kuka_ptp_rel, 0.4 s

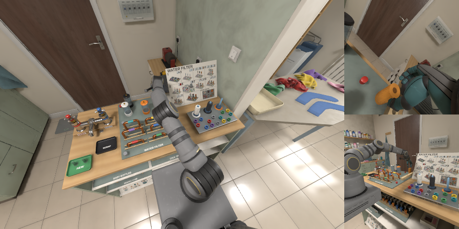R joints -20 65 -39 51 50 33 -19, 727 39 950, 9 0 -100, 100 0 9, 50, tips 13 8 104, 18 71 105, 4 70 105. Torso joints 576. Base. Head -19 51. Camera 13 134 1543, 60 -20 -78, -32 -95 0

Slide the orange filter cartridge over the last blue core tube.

PTP_REL {A1 0.27, A2 0.53, A3 -0.06, A4 -0.92, A5 -0.13, A6 0.26, A7 0.42}
GRIP(50.0)
